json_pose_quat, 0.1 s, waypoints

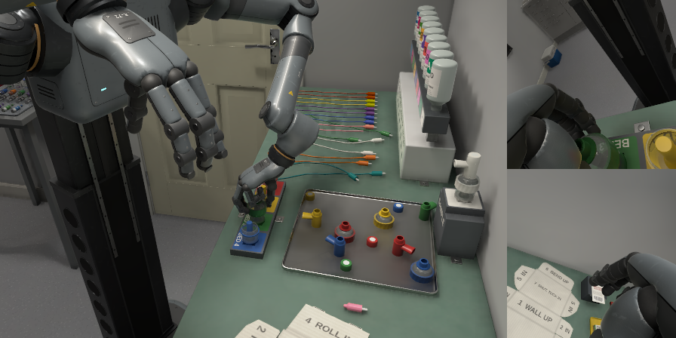R 515 -253 507, 0 0 -100, 100 0 0, 96, tips 17 -13 122, 29 106 124, 6 107 125, -18 107 121. L 299 161 70, 1 0 -100, 64 77 1, 40, tips 17 -18 123, 26 -73 125, 6 -74 125, -14 -43 56. Base. Camera 851 -530 729, -53 66 -53, 79 61 -4
{"right": {"position": [0.515, -0.253, 0.507], "rotation": [0.000, 0.708, 0.707, 0.000], "gripper": 0.096, "thumb": [0.017, -0.013, 0.122], "index": [0.029, 0.106, 0.124], "middle": [0.006, 0.107, 0.125], "ring": [-0.018, 0.107, 0.121]}, "left": {"position": [0.299, 0.161, 0.070], "rotation": [0.004, 0.342, 0.940, 0.002], "gripper": 0.040, "thumb": [0.017, -0.018, 0.123], "index": [0.026, -0.073, 0.125], "middle": [0.006, -0.074, 0.125], "ring": [-0.014, -0.043, 0.056]}, "base": [0.000, 0.000, 0.000]}

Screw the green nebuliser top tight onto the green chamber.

{"right": {"position": [0.516, -0.253, 0.507]}, "left": {"position": [0.300, 0.160, 0.069], "rotation": [-0.002, 0.551, 0.835, -0.001], "gripper": 0.025, "thumb": [0.019, -0.042, 0.118], "index": [0.025, -0.062, 0.122], "middle": [0.006, -0.062, 0.120], "ring": [-0.013, -0.042, 0.057]}}
